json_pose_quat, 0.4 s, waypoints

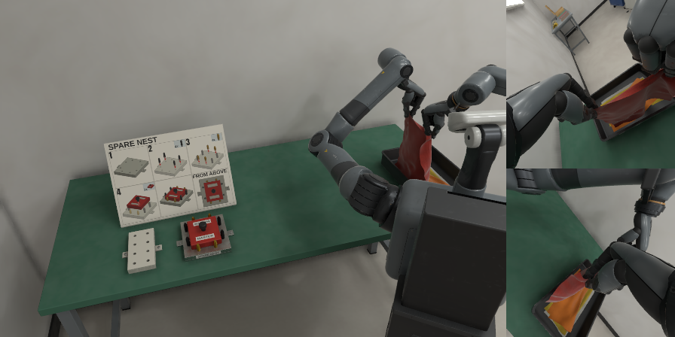R 445 96 1094, 6 -4 -100, 59 81 0, 0, tips 12 40 124, 24 49 124, 6 45 64, -14 43 57. L 571 177 1093, -6 5 -100, -62 78 8, 0, tips 15 -41 124, 24 -52 125, 6 -45 63, -14 -43 56. Base. Camera -802 129 1778, 73 36 -58, 41 -91 -6
{"right": {"position": [0.445, 0.096, 1.094], "rotation": [0.034, 0.309, 0.950, -0.010], "gripper": 0.000, "thumb": [0.012, 0.040, 0.124], "index": [0.024, 0.049, 0.124], "middle": [0.006, 0.045, 0.064], "ring": [-0.014, 0.043, 0.057]}, "left": {"position": [0.571, 0.177, 1.093], "rotation": [0.020, 0.328, -0.944, -0.033], "gripper": 0.000, "thumb": [0.015, -0.041, 0.124], "index": [0.024, -0.052, 0.125], "middle": [0.006, -0.045, 0.063], "ring": [-0.014, -0.043, 0.056]}, "base": [0.000, 0.000, 0.000]}

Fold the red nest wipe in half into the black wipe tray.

{"right": {"position": [0.443, 0.099, 1.092], "rotation": [0.034, 0.308, 0.951, -0.010], "thumb": [0.018, 0.056, 0.119], "index": [0.022, 0.035, 0.118], "ring": [-0.013, 0.043, 0.057]}, "left": {"position": [0.569, 0.180, 1.091], "rotation": [0.020, 0.328, -0.944, -0.034], "thumb": [0.019, -0.056, 0.119], "index": [0.023, -0.036, 0.120], "ring": [-0.013, -0.042, 0.057]}}
